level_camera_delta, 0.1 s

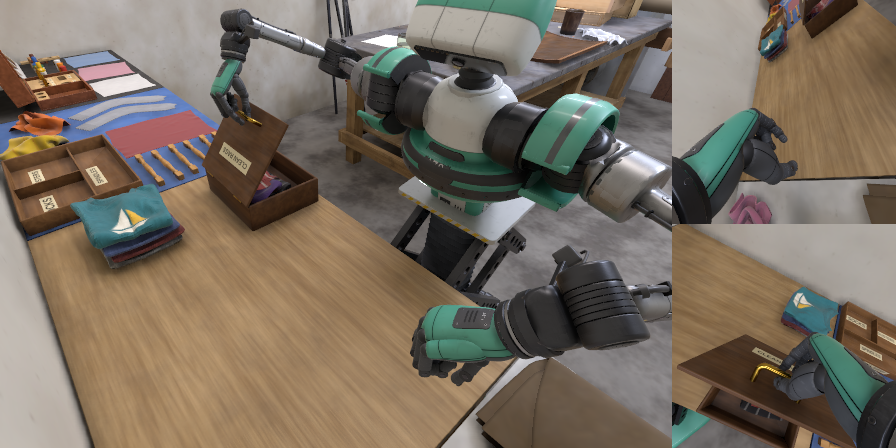R -234 393 911, 36 93 -5, -74 25 -63, 0, tips 15 36 125, 16 56 126, 6 44 74, -9 40 66, -22 39 60. L 138 457 267, -6 100 -6, 87 3 -49, 19, tips 15 -23 125, 15 -71 126, 7 -44 74, -10 -40 66, -21 -39 59. Base. Camera 641, 0 63 78, 100 0 0

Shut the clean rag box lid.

R513509510497500503500t500501499i500499500m500500500r500500500l500499499 L500500500500500500501t500500500i500500500m500500500r500500500l500500500 B500500500
